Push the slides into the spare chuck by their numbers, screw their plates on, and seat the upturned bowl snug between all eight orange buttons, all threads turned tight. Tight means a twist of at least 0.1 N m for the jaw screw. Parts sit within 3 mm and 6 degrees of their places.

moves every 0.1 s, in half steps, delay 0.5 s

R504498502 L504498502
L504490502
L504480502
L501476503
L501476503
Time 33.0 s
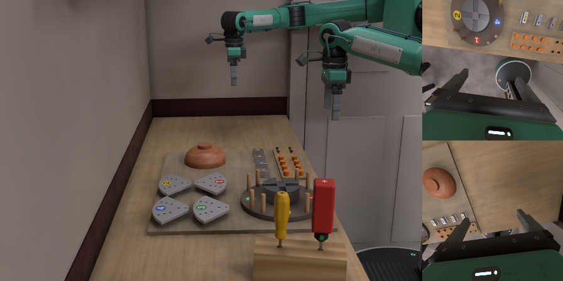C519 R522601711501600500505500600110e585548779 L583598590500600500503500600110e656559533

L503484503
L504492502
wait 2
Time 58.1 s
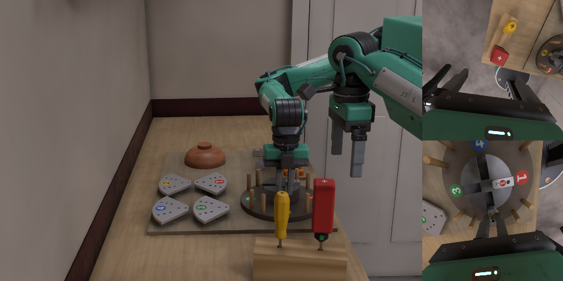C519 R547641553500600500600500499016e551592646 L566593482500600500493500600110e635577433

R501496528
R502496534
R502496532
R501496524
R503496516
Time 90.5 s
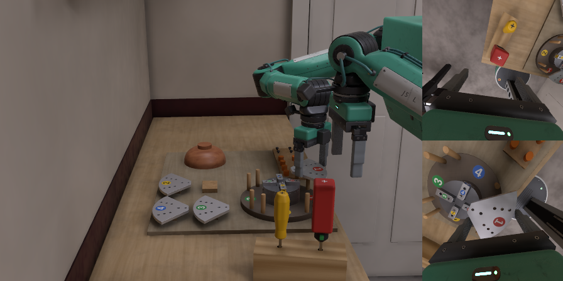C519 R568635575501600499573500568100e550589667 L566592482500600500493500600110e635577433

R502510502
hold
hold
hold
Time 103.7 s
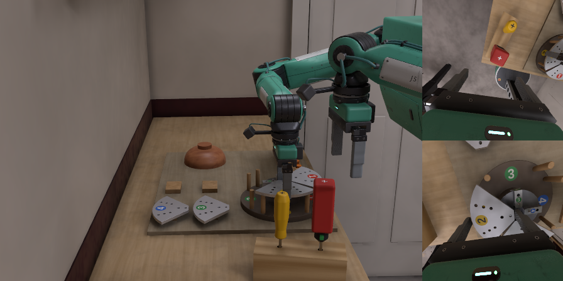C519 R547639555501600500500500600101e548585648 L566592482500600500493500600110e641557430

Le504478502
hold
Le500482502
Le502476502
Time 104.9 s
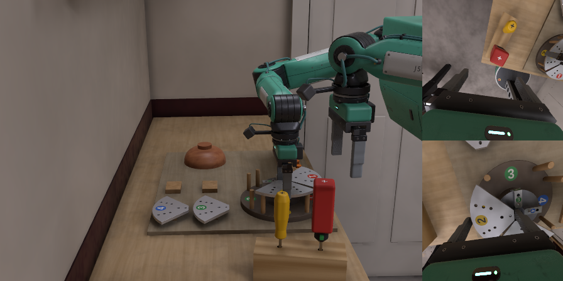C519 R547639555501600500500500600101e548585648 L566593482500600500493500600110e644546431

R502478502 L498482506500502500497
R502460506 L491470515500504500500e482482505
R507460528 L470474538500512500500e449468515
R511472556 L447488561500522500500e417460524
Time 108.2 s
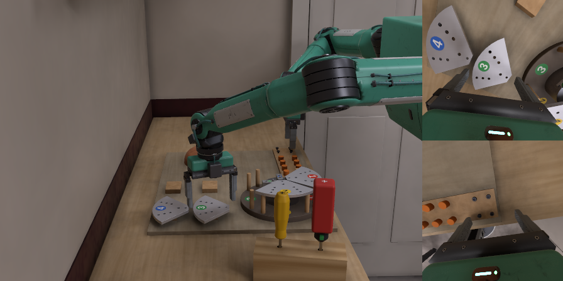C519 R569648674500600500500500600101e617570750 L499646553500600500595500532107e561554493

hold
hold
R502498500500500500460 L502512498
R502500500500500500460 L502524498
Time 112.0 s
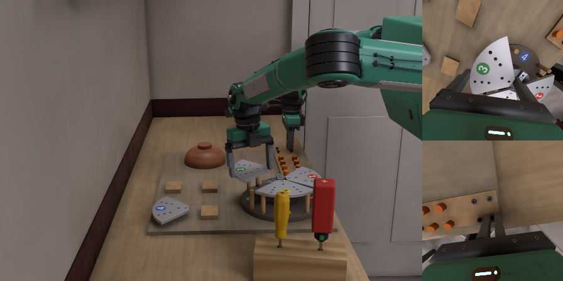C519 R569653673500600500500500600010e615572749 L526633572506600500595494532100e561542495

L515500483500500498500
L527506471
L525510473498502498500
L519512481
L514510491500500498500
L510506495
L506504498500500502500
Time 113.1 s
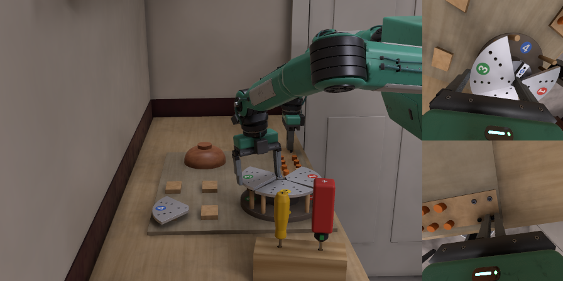C519 R569653673500600499500501600010e615572749 L531637567508600499595493532100e563544490

L502500498500500502500
Le498496506
hold
hold
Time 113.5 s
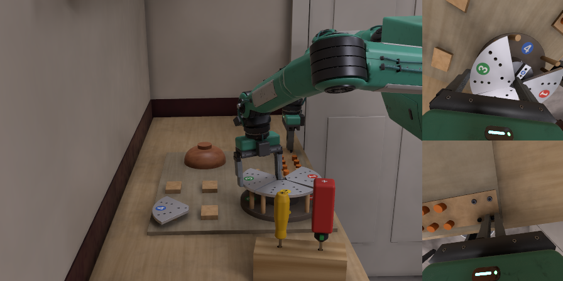C519 R569653673500600499500501600010e615572749 L531638567504600499595497531100e563544490

L502500498500500500510
L502500498500500500504
hold
hold
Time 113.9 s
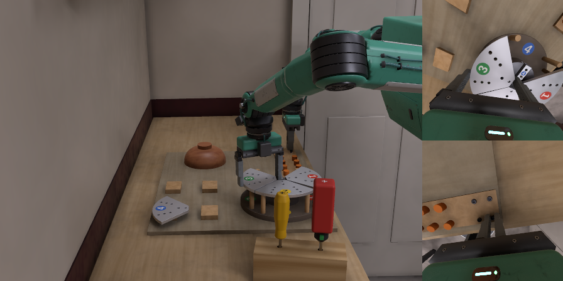C519 R569653673500600499500501600010e615572749 L532638567502600499595499531100e563543490

hold
hold
L502480498
L498460496
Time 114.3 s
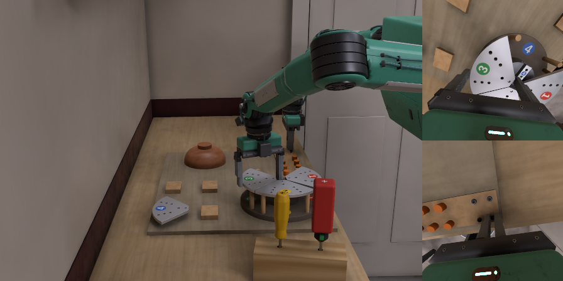C519 R569653673500600499500501600010e615572749 L531638567502600499595499531104e563542491

L476458493500502500500
L449468487500508500500
L413486481502514500500e493510512
L386502474502518502500
L374512473500520502500
L372520471500520502500e473552550
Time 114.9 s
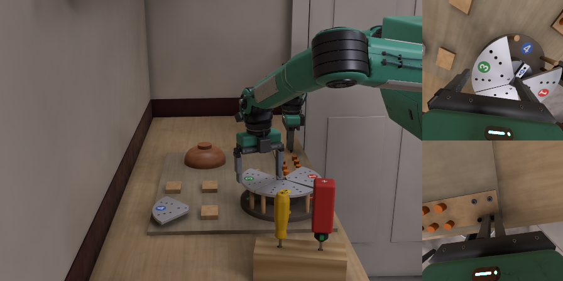C519 R569653673500600499500501600010e615572749 L531636567502600499595499531104e564541490

L372528471500520502500e473556561
L378532472500520504500e472564574
L395536477500518504500e476564581
L417536482500514502500
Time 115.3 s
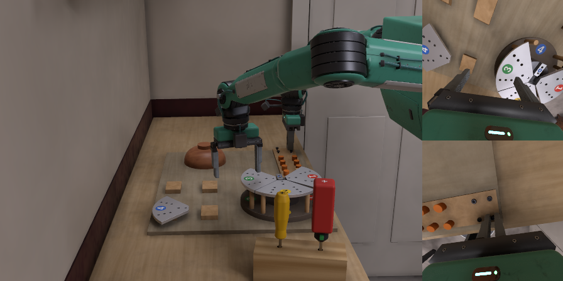C519 R569653673500600500500500600010e615572749 L513631563501600499597499522104e563543492

L447534487500508502500
L476532491
L494522496
L502510498
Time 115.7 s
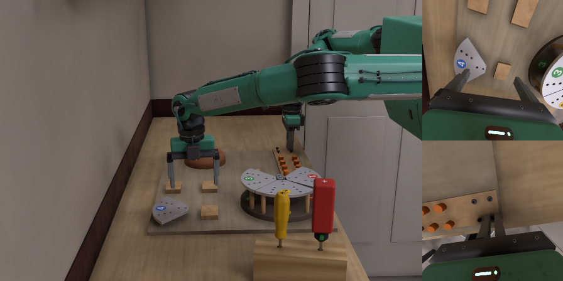C519 R569653673500600500500500600010e615572749 L485636557501600499600499507104e557555504

L502502500500500502500
hold
hold
hold
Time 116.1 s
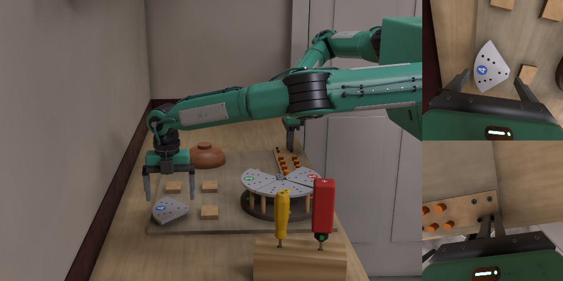C519 R569653673500600499500501600010e616573749 L471644554501600500600499500104e554566517

hold
hold
hold
L506510498
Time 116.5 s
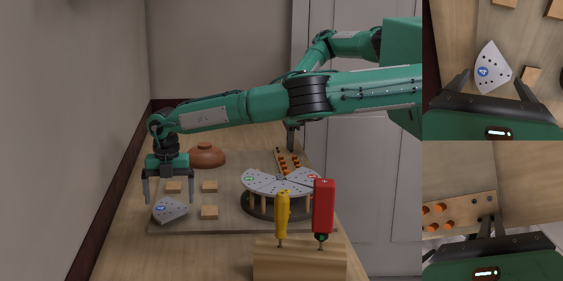C519 R569653673500600500500500600010e616573749 L471646554500600499600500500104e554567518

L506524498
L506526498
L504520498
L504510498
L504502498
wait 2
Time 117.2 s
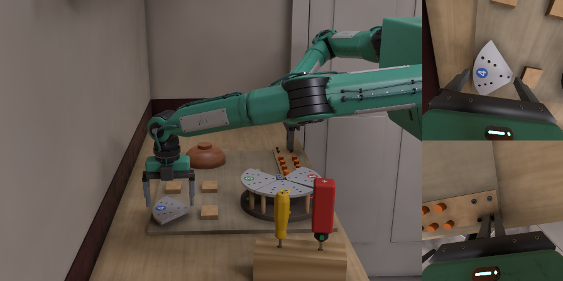C519 R569653673500600499500501600010e616573749 L471649554500600499600500500104e554569518

L502498498500500500481
hold
hold
hold
hold
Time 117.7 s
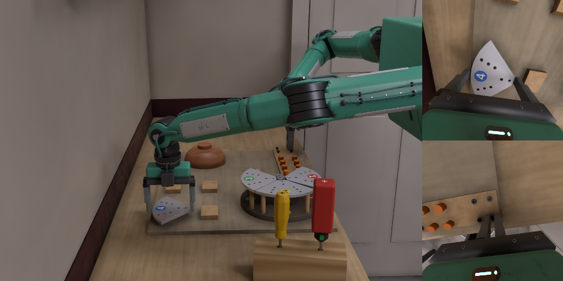C519 R569653673500600499500501600010e616573749 L472652554500600499600500500104e554571519

hold
L504476498
L508454500500504500500e500472492
L528434509500516500500e500450470
L557426521500532498500e507438452
L586432534502550498500e509440443
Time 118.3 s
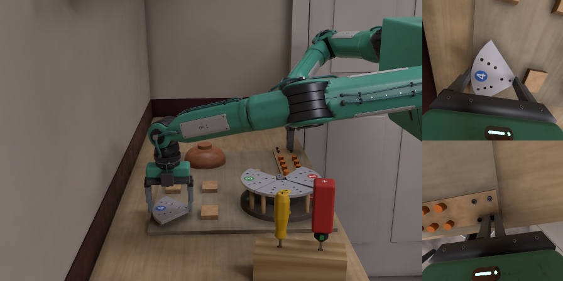C519 R569653673500600500500500600010e616573749 L471652554500600499600500500095e554571519

L606446545502562498500e513444447
L619464548500568496500e514456459
L619470550498570496500e511466473
L621478552498568496500e507478484
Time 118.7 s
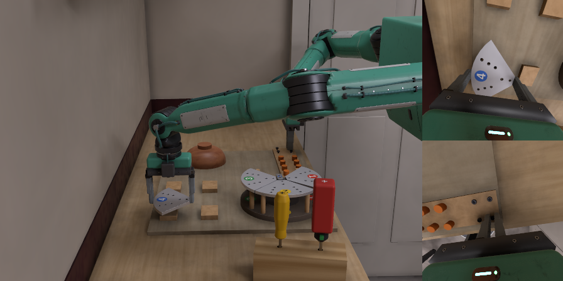C519 R569653673500600500500500600010e616572749 L474644555500600499600500495095e555564514

L621480552500568496500e506478492
L621484550500570496500e502478504
L621488550498570496500
L619494552498566498500
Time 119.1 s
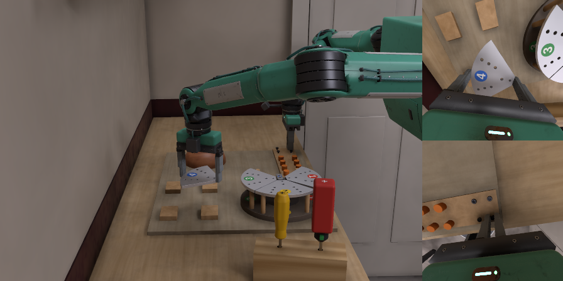C519 R569653673500600500500500600010e616572749 L495632564501600499588499453095e558550502

L615500550498564498500e493494524
L600506541498552498500e492494532
L580510532500536498500e492504530
L551516521500518500500e493508518
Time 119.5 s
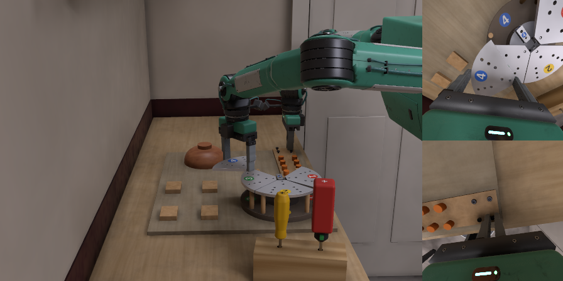C519 R569653673500600499500501600010e615572749 L521628576502600496552496415095e560544499

L526520509500506500500e495510512
L512516501
L504508500
hold
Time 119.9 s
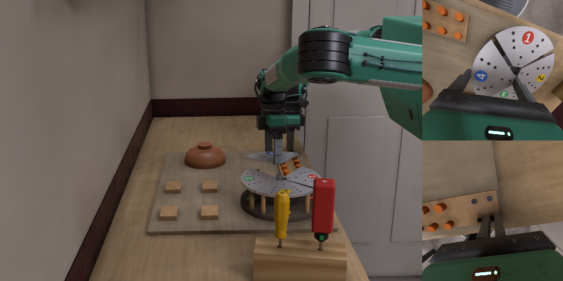C519 R569653673500600499500501600010e615572749 L545629587500600493509493401095e559542504

L502498498
hold
hold
hold
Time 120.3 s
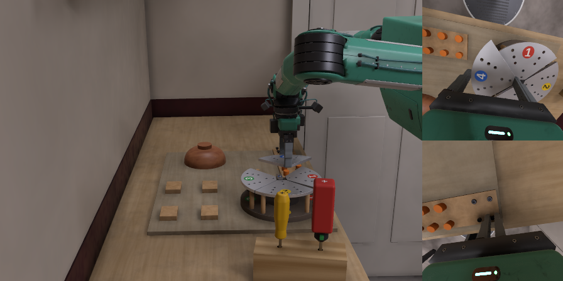C519 R569653673500600500500500600010e615572749 L552633590500600493500493400095e557544507

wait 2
L485500487
L471504475502500502500
L475510475
L485512483
L493508490
L500504492
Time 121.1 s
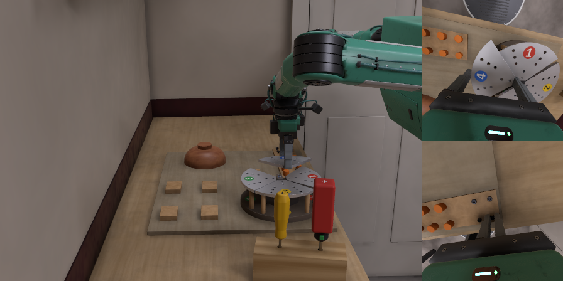C519 R569653673500600499500501600010e615572749 L552633590500600493500493400095e557544508

L502504494502500500500
L502506498504500502500
L502508498506500502500
L504508500510500501500
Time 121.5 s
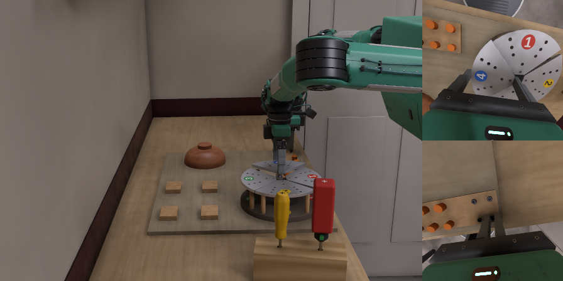C519 R569653673500600500500500600010e615572749 L547636586499600494500494400095e558546503

hold
hold
hold
L504494500504500506500
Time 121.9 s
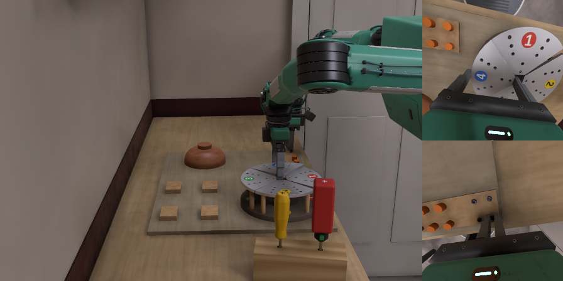C519 R569653673500600499500501600010e615572749 L546637585500600495500495400096e558547502

L506482502503500512500
L517478513499500510500e497478522
L529482523492500502500e492476538
L527488523492500500500
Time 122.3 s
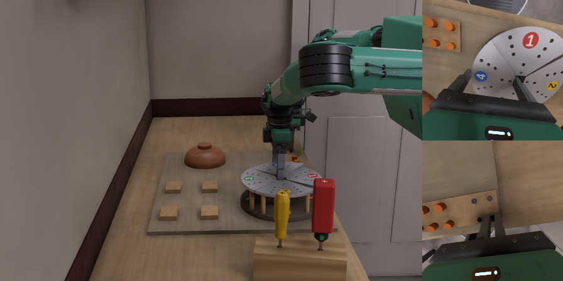C519 R569653673500600500500500600010e615572749 L546637585498600499500499400096e559548500

L521492517494502500500
L512496507
L506498500500500500500
R502498498
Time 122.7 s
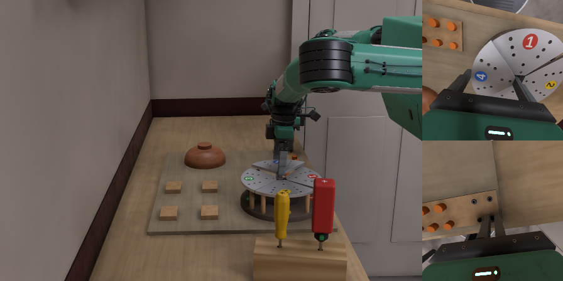C519 R569653673500600500500500600010e615572749 L548635586493600499500499400096e559545501

L502496498
hold
hold
hold
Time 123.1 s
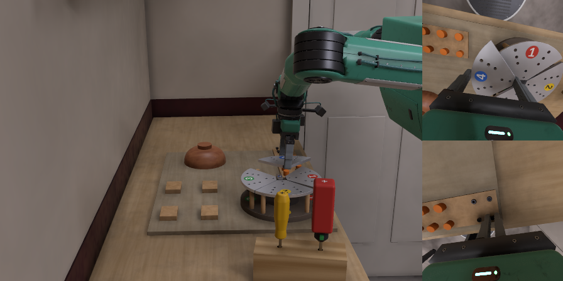C519 R569653673500600499500501600010e615572749 L552634591493600494499494400096e558543508

L487500485500500502500
L473504473502500504500
L475510475
L485512483
L493508488
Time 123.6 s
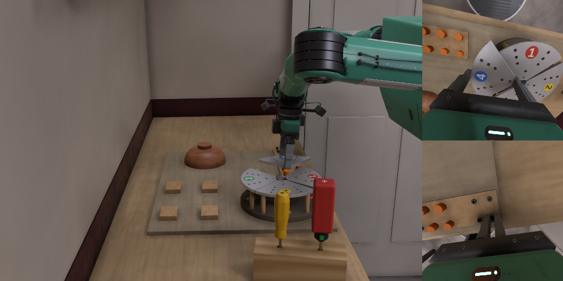C519 R569653673500600499500501600010e615572749 L552634591493600494500494400096e558543508

L500504492
L502504496502500502500
L504506498504500502500
L504506498506500502500
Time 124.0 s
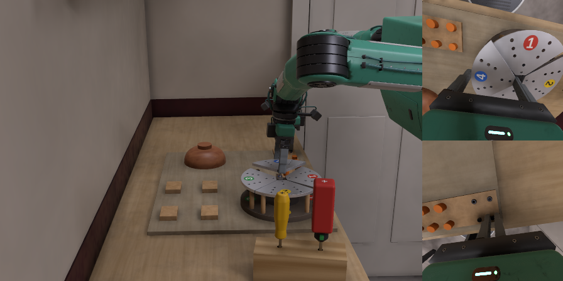C519 R569653673500600500500500600010e615572749 L547635586491600495500495400096e558544504

L502506500510500501500
L502506500508500500500
hold
L502508498
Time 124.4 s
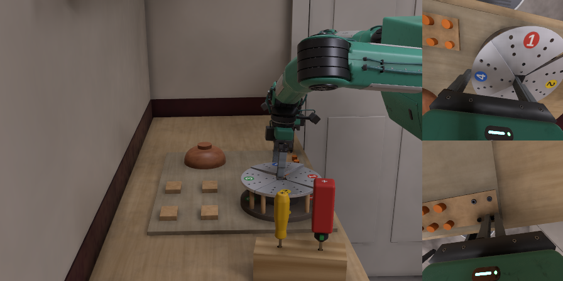C519 R569653673500600499500501600010e615572749 L546637585491600496500496400096e559545502

hold
hold
L502496498502500508500
L506486502503500514500
